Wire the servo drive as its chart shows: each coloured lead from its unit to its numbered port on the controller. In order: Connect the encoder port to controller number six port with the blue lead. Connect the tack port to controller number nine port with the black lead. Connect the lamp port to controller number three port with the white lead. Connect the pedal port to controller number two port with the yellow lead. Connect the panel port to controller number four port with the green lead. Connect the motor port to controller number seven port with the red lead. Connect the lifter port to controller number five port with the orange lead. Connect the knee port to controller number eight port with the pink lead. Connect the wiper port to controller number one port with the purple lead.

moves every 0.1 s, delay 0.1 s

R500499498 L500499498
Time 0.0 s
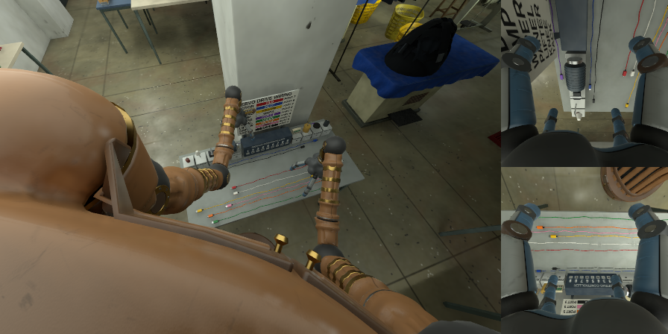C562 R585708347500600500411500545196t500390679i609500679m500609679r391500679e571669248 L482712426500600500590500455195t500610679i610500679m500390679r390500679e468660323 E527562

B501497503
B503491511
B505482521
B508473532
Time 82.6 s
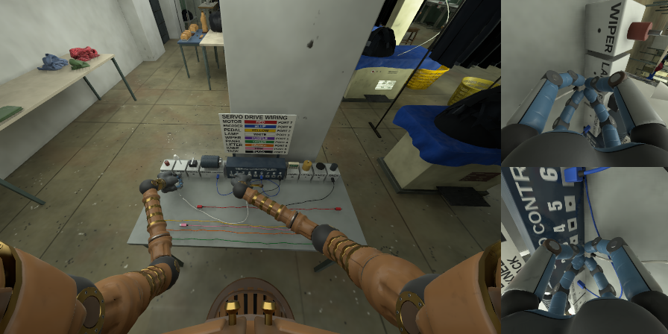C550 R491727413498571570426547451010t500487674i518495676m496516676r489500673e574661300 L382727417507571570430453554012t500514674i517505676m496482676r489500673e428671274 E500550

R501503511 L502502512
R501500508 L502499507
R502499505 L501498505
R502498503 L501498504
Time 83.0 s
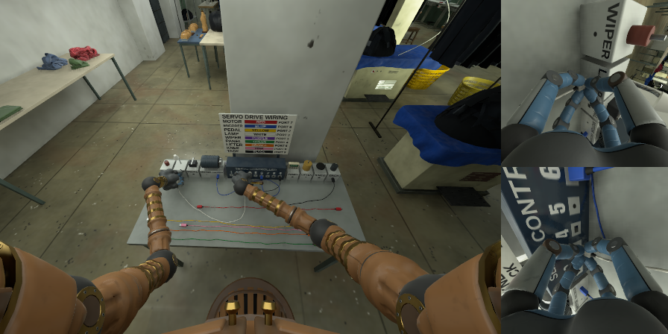C550 R491728418498571570427546451010t500487674i518495676m496516676r489500673e573659304 L383728422506571570429454553012t500514674i517505676m496482676r489500673e425669278 E500550

R501499502 L501499502
R501499502 L501499502
R501499502 L501499502
R501498503 L501498502
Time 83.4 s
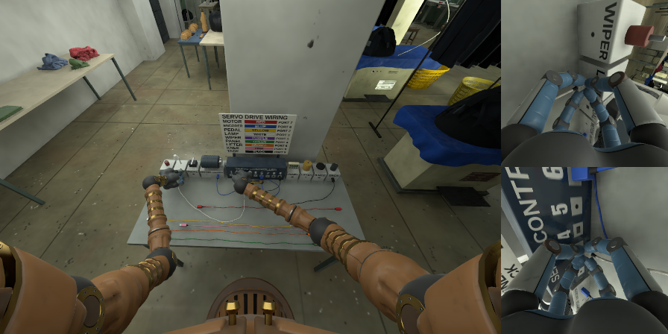C550 R491728420498571570426546451010t500487674i518495676m496516676r489500672e572658305 L382728423506571570429454553012t500514674i517505676m496482676r489500673e425669280 E500550

hold
hold
R501500501500500500500 L501499501
hold
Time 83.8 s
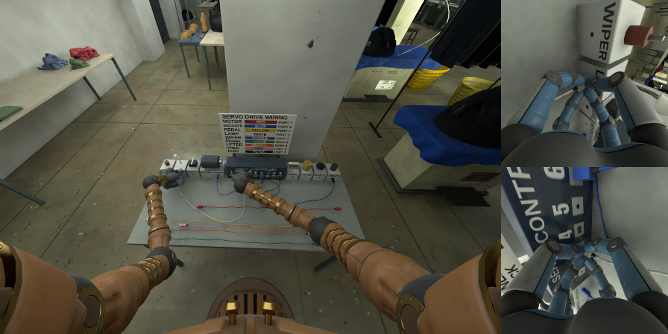C550 R491728420498571570426546450010t500487674i518495676m496516676r489500672e572658306 L382728424506571570429454553012t500514674i517505676m496482676r489500673e425668281 E500550

hold
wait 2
R502499501501500500500 L501499501501500500500
R502499501504501501500t500505496i485505491m504484490r508500495 L501499502503500499500t500495497i485495491m504515491r508500495e494499498
R501500501506501501500t500508494i480505488m504480487r513500492 L501500502506499499500t500492495i481495488m504520488r512500492e490500493
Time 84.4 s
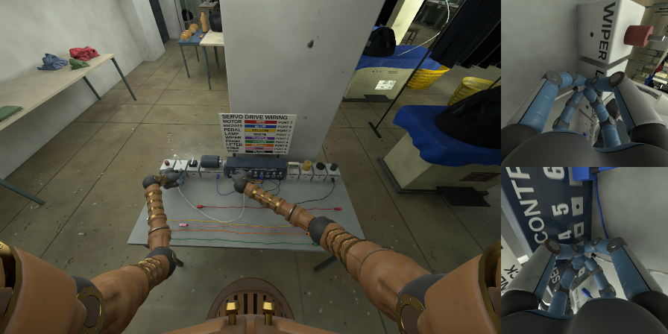C550 R491728420498571570426546450010t500487674i518495676m496516676r489500672e572657306 L382728424506571570429453553012t500514674i517505676m496482676r489500673e425668281 E500550

R501500501508501501500t500508495 L500499502508499499500t500492495i481495488m504520488r513500492e487501489
R501500502508501501500 L501500501508499498500e484500488
R501501503508501501500 L501501502508500498500r512501492e481499489
R501501504508501501500m505480488 L501501504508500499500e480498491
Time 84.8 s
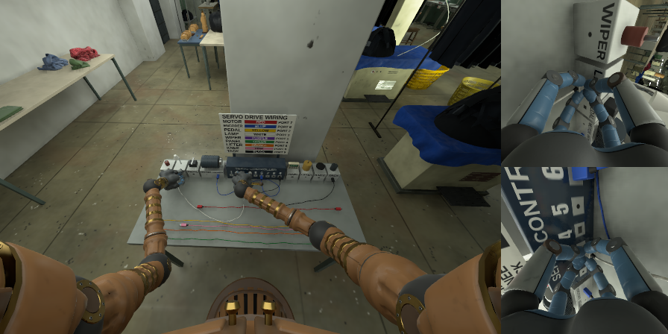C550 R491728421498564577425549456007t500489672i516494675m495516675r491501671e572660303 L382728425506564577428450547008t500511673i516506674m496484675r491499672e420669276 E500550

R502501504508501501500 L502500505508499499500e478497491
R502501505507500501500 L502501505507499498500e476495493
R502501507506500500500 L501501504505500499500e478494497
R502501507505500500500 L502500505505501500500e479493500
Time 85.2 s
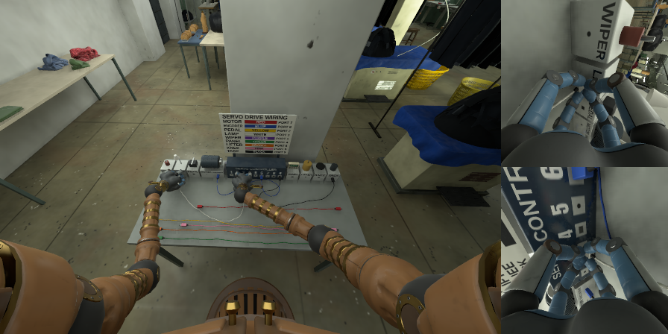C550 R491729422497556583424552462007t500489673i516494675m495515675r491501671e571662300 L383728426507555583426447541007t500511672i516506674m496484675r491499671e412669271 E500550

R501501506505500500500 L502500507505501500500e475491501
R501500507 Le475490503
R502499508499500500500 L501500506498500500500
R502498508497500500500 L501499506496500500500e488493508
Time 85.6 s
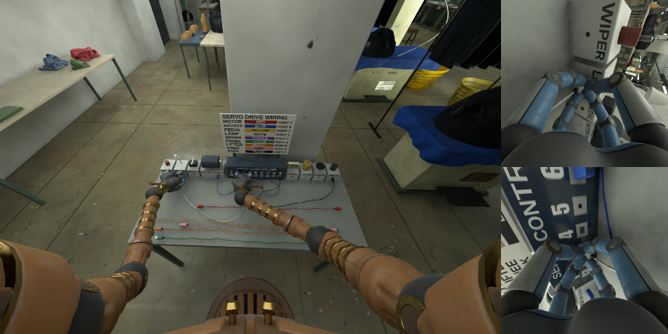C550 R491729423498552586424555465006t500489673i516493674m496515675r491501671e570662300 L383729427507551586426445539007t500511672i516506674m496484675r491498671e403666269 E500550

R502498507498500500500
Rm504481488
hold
hold
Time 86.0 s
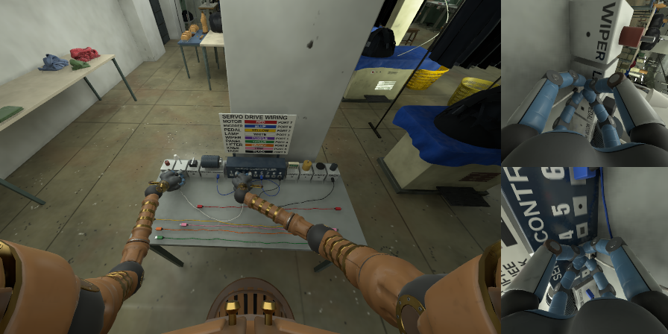C550 R491729423498555583424553463006t500489673i516493674m496515675r491501671e570661301 L383729427507554584426447541007t500511672i516506674m496484675r491498671e401665270 E500550

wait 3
R501499502 L501500501
R501499497 L501500497e497499497
R501499497 L501499497r511501493e496498498
Le497499501
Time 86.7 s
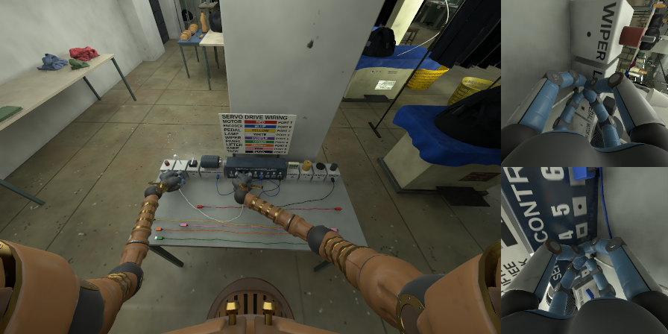C550 R491729422498555584424553463007t500489673i516493674m495515675r491501672e570662299 L383729425507554584426446541007t500511672i516506674m496484675r491499671e401665267 E500550

hold
hold
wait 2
R501498498 L501499498
R501498497 L501499497
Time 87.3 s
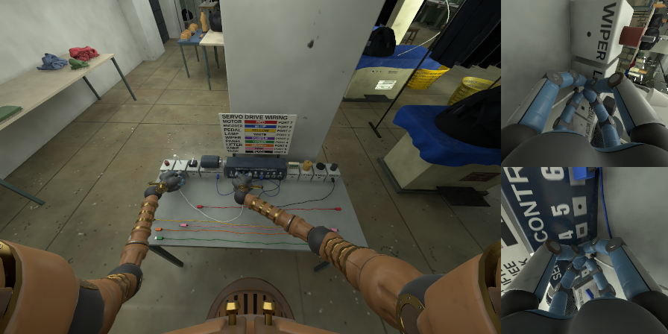C550 R491729421498555584424553463007t500489673i516493675m495515675r491501672e571662298 L383729425507554584426446541007t500511672i516506674m496484675r491499671e401665267 E500550

hold
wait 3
R500499497
hold
hold
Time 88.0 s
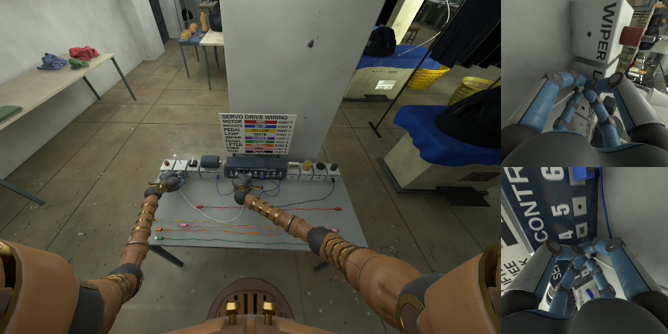C550 R491729421498554584424554463007t500489673i515493675m495515675r491501672e571662298 L383729424507554584426446541007t500511672i515507674m495484675r491499672e401665266 E500550

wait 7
R501498499i482504489m504481488 L501499499i482496490
R501498500t500503498i487504492m504485491r507499496 L501499501t500498499i487496493m504514492r507501496e491495505
R500499499t500493503i499504499m504499498r494499502 L501499499t500507503i499496499m504501499r495501502e490494503
R500499496t500486506i510504504m504510503r484499507 L500498496t500514506i510496504m504490504r484501507e492496499
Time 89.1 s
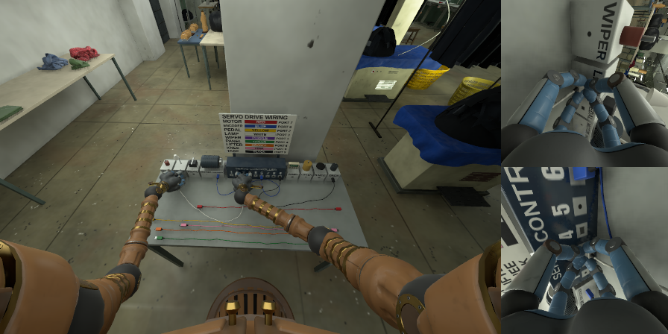C550 R491729421498554584424554463007t500488673i516493675m495515675r491501672e571662298 L383729425507554584426446541008t500512673i515507674m495484675r491499672e400665267 E500550

R500498490t500486505i512504504m504512504r482500507 L500497491t500514505i512496504m504488504r482500507e493498493
R500496483t500491503i510505504m505511504r488500505 L501496483t500509503i511495504m505489503r487500505e494500486
R501488475t500494501i510506502m502508502r492500502 L501488475t500506501i509495502m502492502r492500502
R502481469500501500500i504504501 L500481469500499500500i504497501m501496501
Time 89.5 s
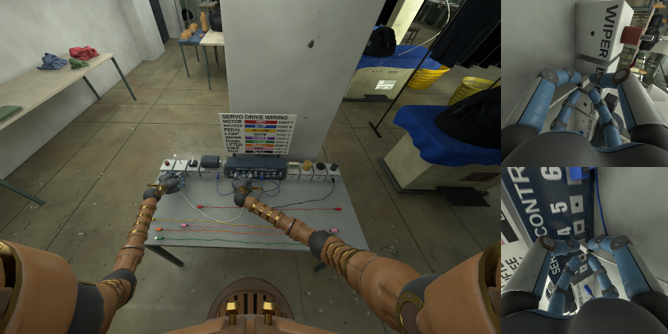C550 R491728416498555584424553463034t500474679i527497679m500527679r475500678e572664295 L383728419507554584426446541034t500526678i527502679m500473679r474500678e398665262 E500550

R509482468499508501500m500502499 L501482472499493499500m500499500e529515476
R517486471498515502500i499500499 L500487478497486498500
R522490473497518502500 L499491480496483498500
R528493474496520502500 L497493479496481498500i499500500
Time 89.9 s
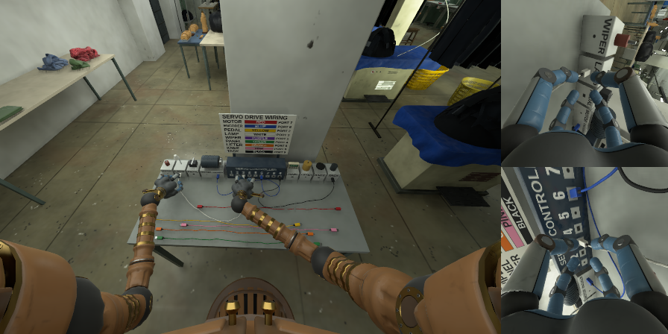C550 R496720403508557582418551473039t500471679i530501679m501530678r471500679e572670283 L382721409496556583420449531039t500529679i530500679m500471679r471500679e412672252 E500550

R533493475496521502500 L495493478496479498500
R537493473496523501500 L494493475495477498500
R541494472496526501500e494502493 L494493471494475498500e549501504
R543495472496526502500e496501496 L493494470494474498500e532500500
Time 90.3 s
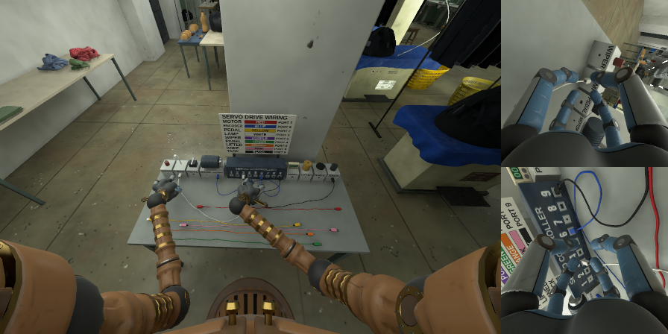C550 R511718392531563572411546497039t500471679i529500678m501530678r471500679e568673273 L378718399474562574412454507039t500529679i529500679m500471679r471500679e441676253 E500550

R544496472495526502500 L492496470494474498500e514500497
R545497473495527502500 L491496471494474498500e500501497
R545498473495527502500 L491497472495474498500e491501499
R546499474495526502500 L489498472494474498500e482500501
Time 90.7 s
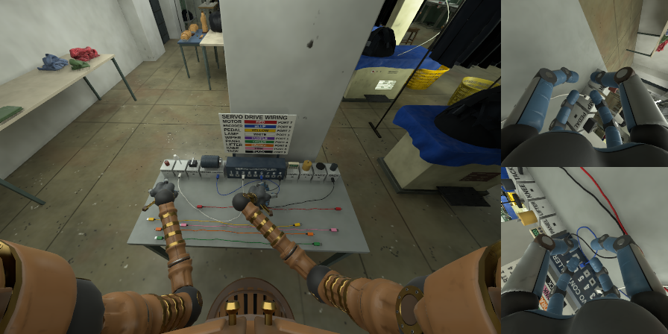C550 R531716379552569551414543528039t500471679i529500678m501530678r471500679e566674268 L374717386452569554413457477039t500529679i529500679m500471679r471500679e451676252 E500550

R546500474494526502500 L489499472494475498500e471500503
R546502474494526502500 L489501471494475498500
R545503474495526501500 L491502472494475498500
R538504478495522501500 L491503476495478498500
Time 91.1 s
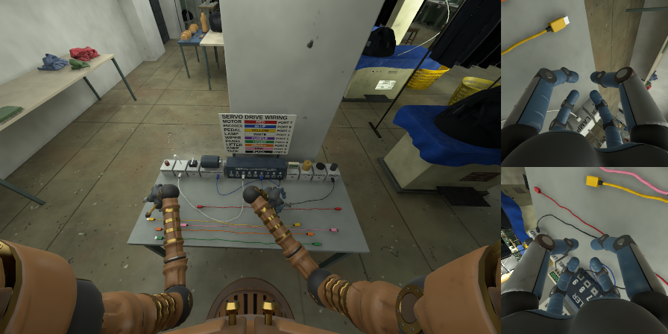C550 R551717367563574523429543555039t500471679i529500678m501530678r471500679e566675266 L368717373438574528426457449039t500529679i529500679m500471679r471500679e443676253 E500550

R530504482496518501500 L493504481496483498500
R526504485497515501500e500500502 L494504484496486498500
R520504488497511501500e494500499 L496502488497489499500
R514503490498508501500e492500499 L497501491498492499500
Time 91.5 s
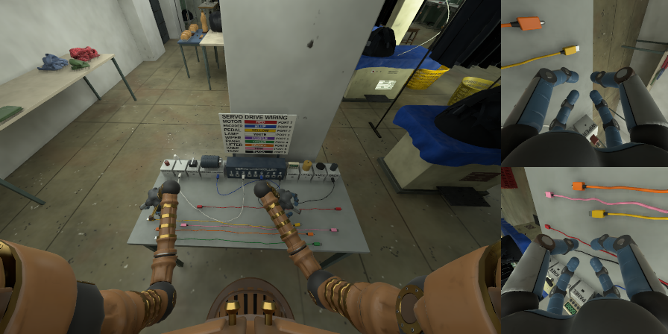C550 R564719359564577503444544570039t500471679i529500678m501530678r471500679e566675265 L365719364435576508439456434039t500529679i529500679m500471679r471500679e429675255 E500550

R510501493499506500500e494500500 L498501493498494499500
R505500496 L499500496
hold
hold
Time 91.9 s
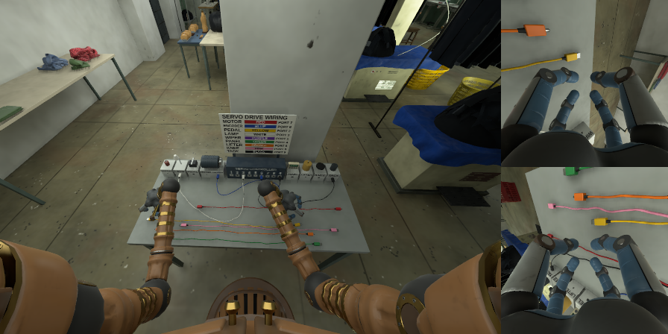C550 R567720357564577498448545573039t500471679i529500678m501530678r471500679e563675263 L365720362436577502444455431039t500529679i529500679m500471679r471500679e424674257 E500550

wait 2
R501500499
R501500500 L500499500
R501500500
L501499499
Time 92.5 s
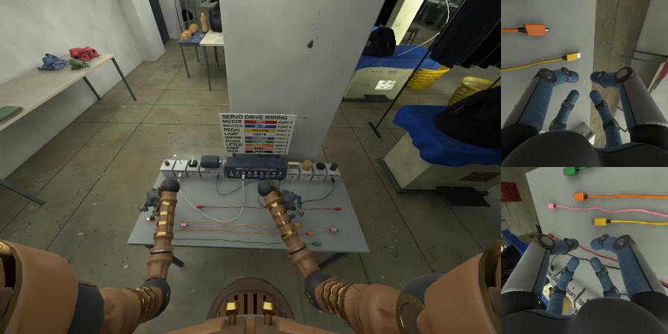C550 R567720357564577498448545573039t500471679i529500678m501530678r471500679e563675263 L365720363436577502443455431039t500529679i529500679m500471679r471500679e424674258 E500550

hold
hold
R500503489500497500500 L499500496
R498507478500494500500 L497502493
R497512470500492500500 L496503490
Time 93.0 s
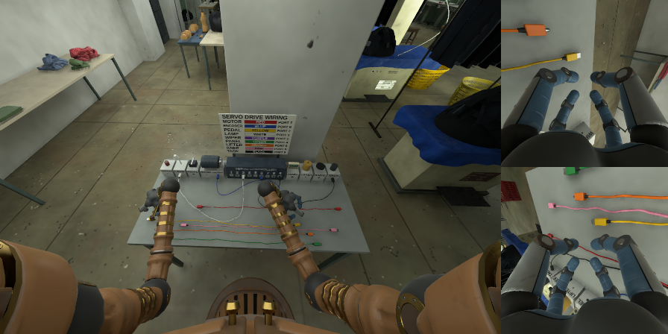C550 R567720355564577499447546571039t500471679i529500678m501530678r471500679e563675261 L364720362436577502443455431039t500529679i529500679m500471679r471500679e424674257 E500550

R497516467500490500500 L495504488
R498517474501491499500 L495505488
R498517484501494499500 L496507488500501500500
R500516493500497500500m499500501 L496507490
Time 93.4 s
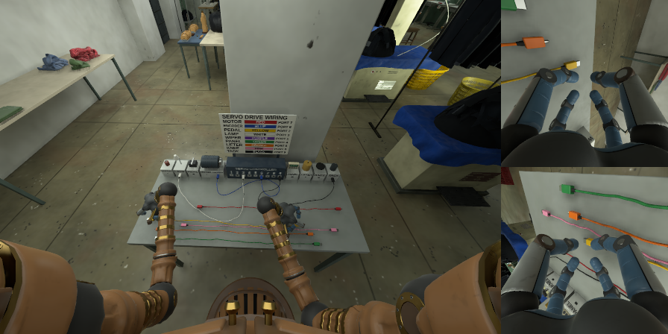C550 R565727344563577507438545564039t500471679i529500678m501530678r471500679e556676241 L362723358436577502443455431039t500529679i529500679m500471679r471500679e431675255 E500550

R501514498 L496507491
R501510500 L496509491
R500507500m500499500 L497510491
R501503502 L499508494
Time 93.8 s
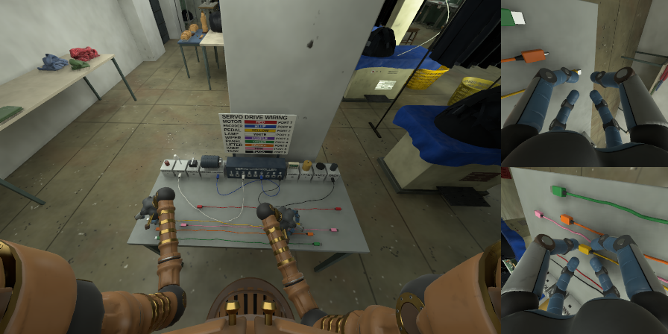C550 R565733342563577509436546562040t500471679i529500678m500530679r471500679e555676238 L359727354436577503443455432039t500529679i529500679m500471679r471500679e438676253 E500550

R502501505 L500507496
R504500504 L500509498
R506499501 L500511499
R510499500 L500509499
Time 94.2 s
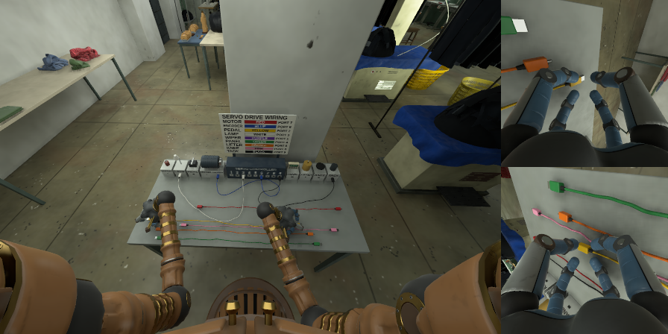C550 R565734344563577509436545562039t500471679i529500678m500529679r471500679e556676240 L359731352436577503443455432039t500529679i529500679m500471679r471500679e441676253 E500550

R513500501t500503500i498500501m500497500r503500500 L501506499t500497500i497500500m500503500r503500500
R510502500t500508500i493500501m500491500r509500500 L501504499t500492500i491500500m500509500r508500500
R504504499t500511500i489500500m500488500r511500500 L501503499i494500500m500506500r506500500
Rt500503499i497500499m500496498r504500498 Lt500496498i493500497m500506497r506500497
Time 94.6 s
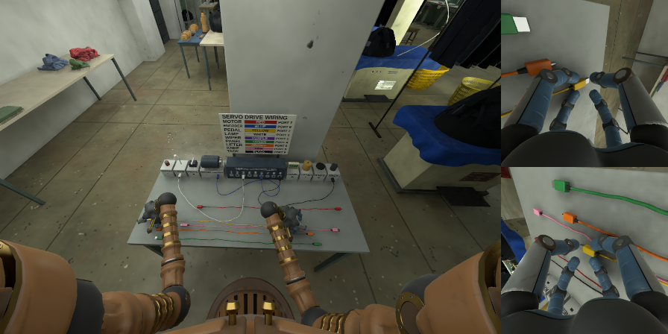C550 R570734345563577509436545562033t500474679i527500679m500527679r474500679e556676239 L359735353436577503443455432033t500526679i526500679m500474679r473500679e441676253 E500550

R501501500t500506497i492501496m501490495r509500495 Lt500495497i490499495m500510495r510500495
Rt500509495i486501493m502485492r514500493 Lt500493495i486499492m501514492r513500493
R501499499t500511496i484501493m502483493r515500494 L501498499m501512494
R500494499r510500496 L501494499
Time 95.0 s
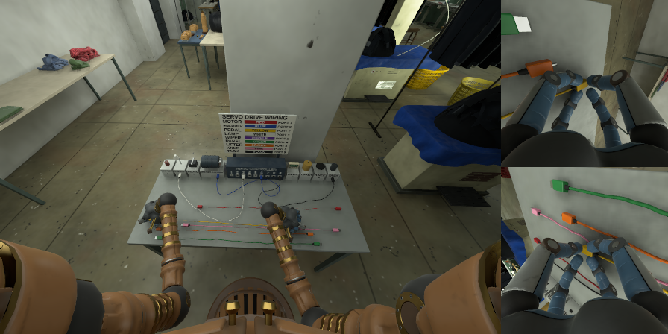C550 R570735345563577509436545562016t500483676i520497677m497519677r485500675e556676239 L359735352436577503443455432018t500518676i519503677m497480677r485500675e441676253 E500550

R500489499t500503499 L501488498t500499500r502500499
R499483499 L502482498
R498479499m505488493 L503479499
R499486499 L503485500
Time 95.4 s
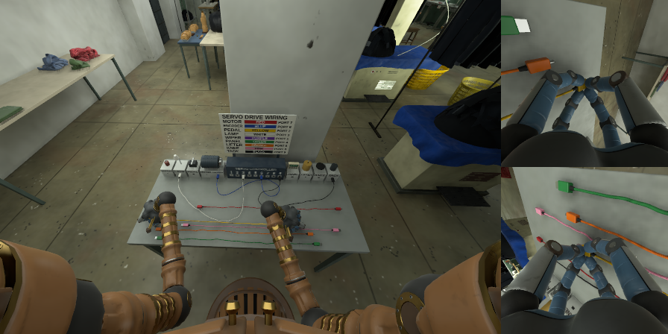C550 R569731345563577509436545562009t500488675i517495677m495516678r490501674e556676239 L359731352436577503443455432013t500515674i518504676m496482676r488500673e442676253 E500550

hold
hold
L500499499
hold
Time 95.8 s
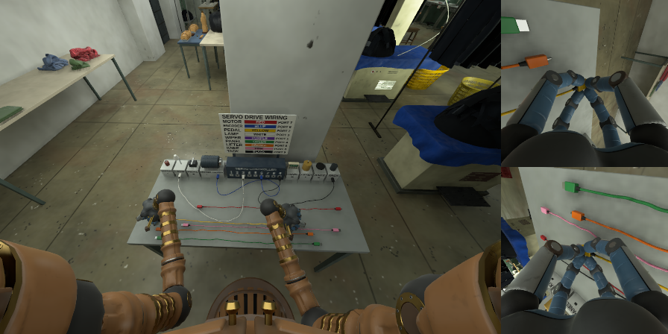C550 R569727345563577509436545562009t500488675i517495677m495516677r490500674e556676239 L360727352436577503443455432013t500515674i518504676m496482676r488500673e442676253 E500550

hold
hold
hold
hold
R501499499
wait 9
R499494511501495500500t500500499i493505496m505492495r501500499 L502495507500505500500
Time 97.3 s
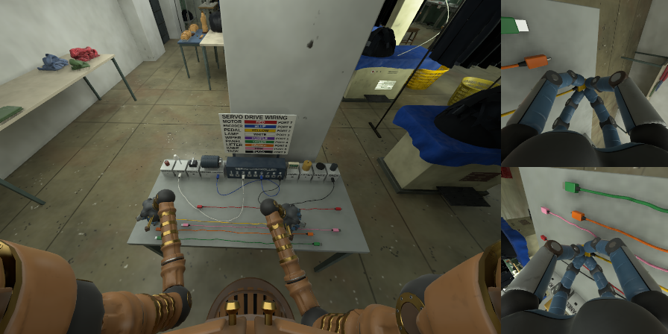C550 R569727345563577509436545562009t500488675i517495677m495516677r490500674e556676239 L360727352436577503443455432013t500515674i518504676m496482676r488500673e442676253 E500550

R495489524501490499500t500502499i491505495m505490494r503500498 L503491516501511500500
R488484537501485500500i489505495m505488494r504500498 L505487525501517501500
R480481546501481500500r505499497 L508485532501522501500
R472482547502479500500t500503498m505488493 L511484535502523500500
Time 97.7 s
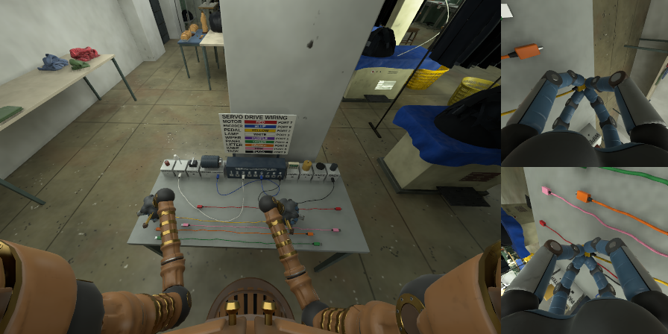C550 R566723355562576518428545553009t500488675i517495677m495516677r490501674e558677245 L361724360437577513433455441013t500515674i518504676m496482676r488500673e442676253 E500550

R464486544502478500500i489506494 L513485535503523500500
R458488540502478500500 L516486534503524500500
R455491537502479501500 L519488533502524500500
R452495533502479501500 L522490532502524501500
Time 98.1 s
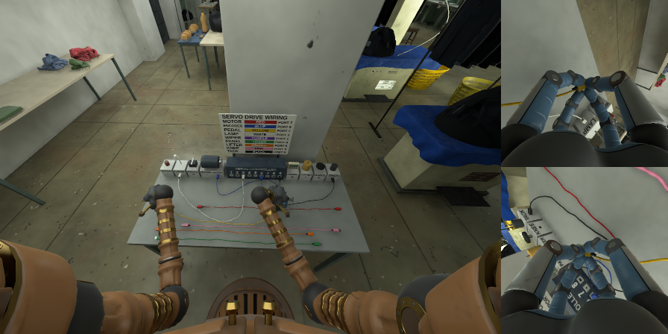C550 R550716376554575538416546528009t500488675i516494677m495516677r490500674e560676257 L367718376446576536417456467013t500515674i517504676m496482676r488500673e439676253 E500550

R449497530502478501500 L525493532503524500500e487499500
R447499527503478501500 L528496530503524500500e484499500
R447501525503478501500 L528498527502524500500
R445504522502478501500 L531501525502524499500
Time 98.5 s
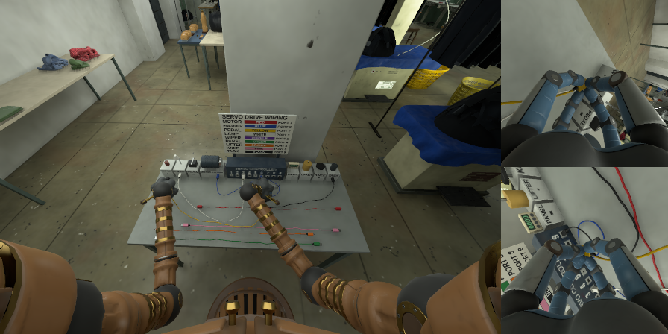C550 R527715391539574555411545502009t500488675i516494677m495516677r490500674e560674268 L378715392461574554411455498013t500515674i517504676m496482676r488500673e434676253 E500550

R444505521502478501500e500493524 L532503524503524499500
R444507519502478501500 L534507522503524500500
R446509517501478501500 L534509519502524500500
R448511513501479501500 L532511515502523499500
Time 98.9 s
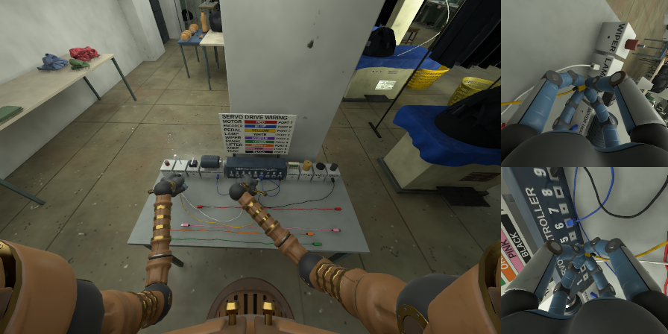C550 R502718401520572566415546474009t500488675i516494677m495516677r490500674e560671279 L393717403483573566416454528013t500515674i517505676m496482676r488500673e425675254 E500550

R454510511501481502500 L528512511502520499500
R466508507501486502500 L522510507502515500500
R479505503501491501500 L514507504501510500500
R490503500501495501500 L508503501500505499500
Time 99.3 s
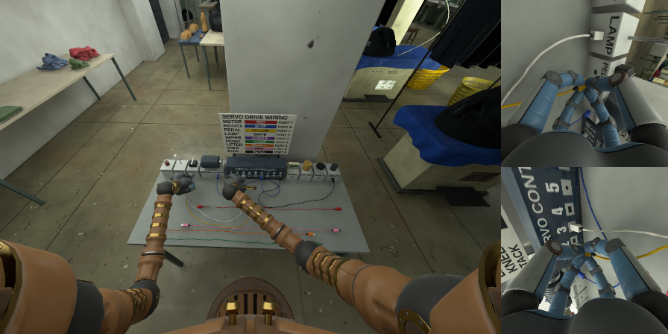C550 R481722407502572570425547454009t500488675i516494677m495516677r490500674e557667287 L405722409502571570427453550013t500515674i517505676m496482676r488500673e416672256 E500550

hold
hold
hold
hold
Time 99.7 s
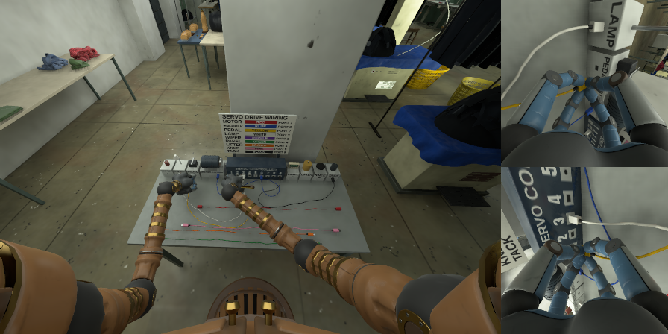C550 R478723407498571570427547451009t500488675i516494677m495516677r490500674e557667288 L407723410506571570429454553013t500515674i517505676m496482676r488500673e413671257 E500550

hold
hold
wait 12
R506505508500500501500 L496506507
R511511517 L493512516
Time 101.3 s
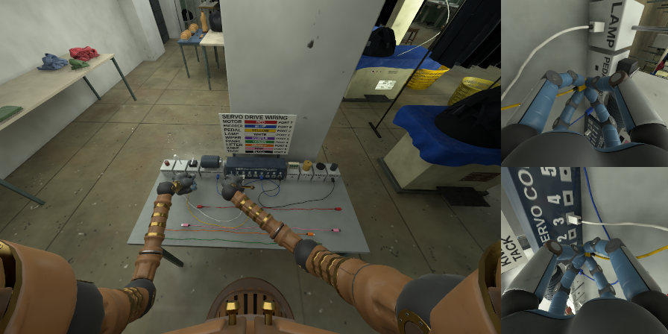C550 R478723407498571570426547451009t500488675i516494677m495516677r490500674e557667288 L407724410506571570429454553013t500515674i517505676m496482676r488500673e413671257 E500550

R508510519 L495511519
R503507516500499500500 L499506517
R502503512 L501502512
R502499508 L501500508
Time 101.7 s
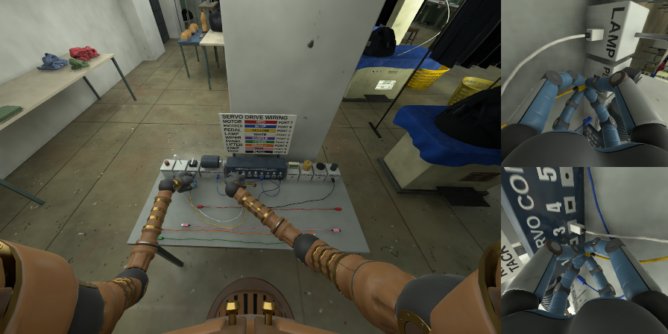C550 R481728415498571570426546451009t500488675i516494677m495516677r490500674e557665293 L405729418506572570429454554013t500515674i517505676m496482676r488500673e405667264 E500550

R501499504 L502498505
R500499503 L501498503
R501499503 L501499502
R501499502 L501499502
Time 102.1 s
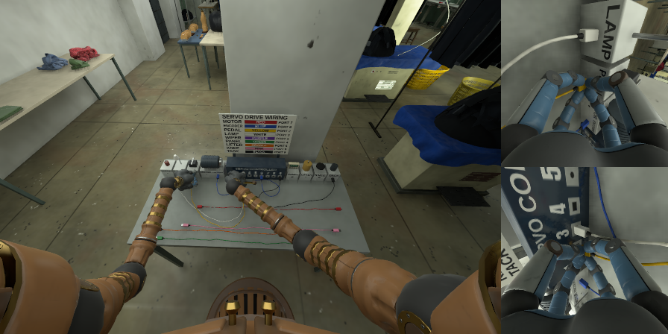C550 R481728418498571570427546450009t500488675i516494677m495516677r490500674e556663296 L405729421506571570429454554013t500515674i517505676m496482676r488500673e403666268 E500550

R501498502 L501498502
R501498503m505488494 L501498502
hold
hold
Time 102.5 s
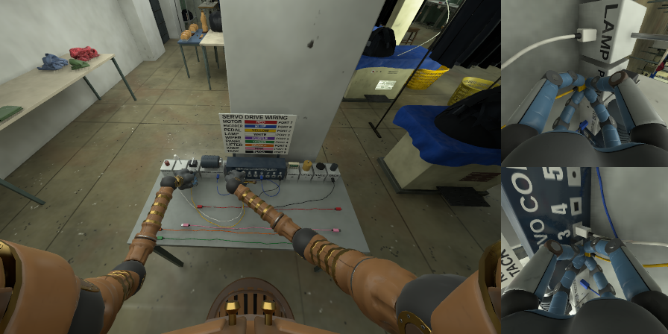C550 R481728420498571570427546450009t500488675i516494677m495516677r490500674e556663297 L405729422506571570429454554013t500515674i517504676m496482676r489500672e402665269 E500550

hold
hold
hold
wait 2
R501501501506501501500 L501501501507500499500
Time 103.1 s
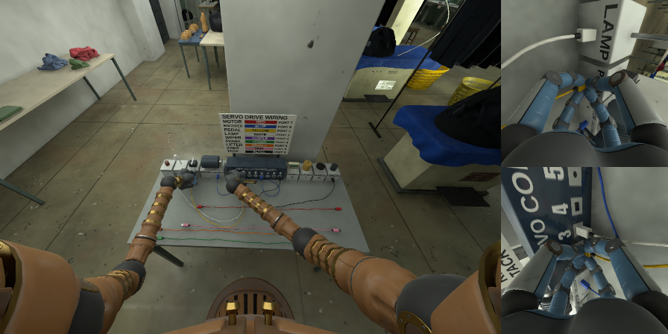C550 R481728420498571570427546450009t500488675i516494677m495516677r490500674e556663297 L405729422506571570429454554013t500515674i517504676m496482676r489500672e402665269 E500550

R501502502512502502500t500507496i483506490m505481489r511500493 L501502502513499498500t500495497i485496491m504515491r508500495
R500502503514502502500t500510494i478505486m505476485r515500490 L502501503514498497500t500492495i480496488m504520488r512500492
R501501506512501502500t500511494i478505486r516499490 L502500505512499498500m504520488
R501501507508500502500t500510494m505476484 L501501506508500499500
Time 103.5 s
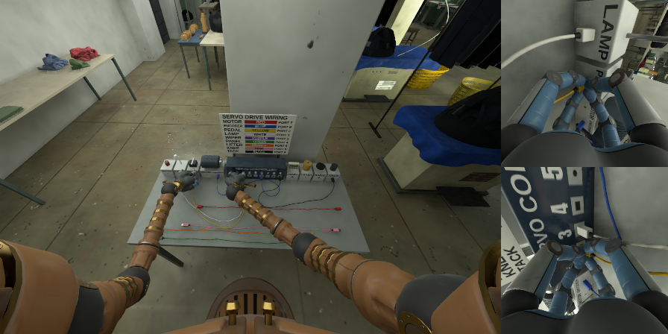C550 R481729421498560580424551459007t500490674i515494676m495516677r492501673e556665294 L405729424507559580427448545008t500512672i516506674m496484675r491499671e406668266 E500550

R501500509505500501500 L500501507504500499500
R502501509504500500500i478506487m505475485 L501501507503500500500
R502500508504500500500m505476485 L501501505503500500500
R501500505501500500500i478507487 L501500505501500500500
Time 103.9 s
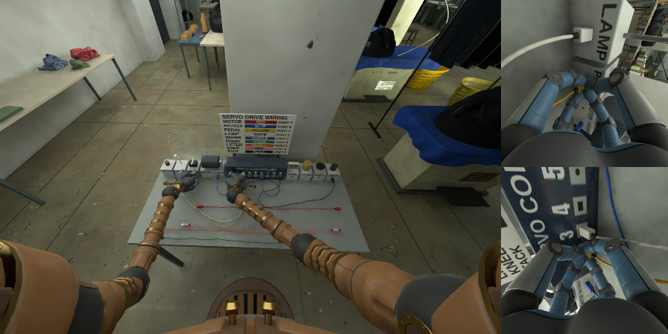C550 R481729423497555584424553463006t500490674i515493676m496515677r492501673e555665294 L405729426508554584426446541008t500512672i516506674m496484674r491499671e406668266 E500550

R501499506498500500500r515499490 L501499506498500500500
hold
hold
hold
